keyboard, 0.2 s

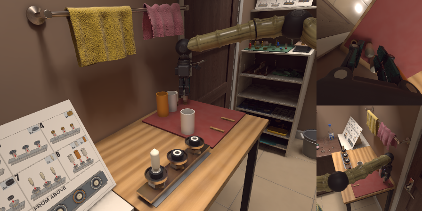R 121 396 1061, 1 100 0, -26 0 -97, 39. Camera 1315, -2 41 91, 100 6 0

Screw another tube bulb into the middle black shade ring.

> f17
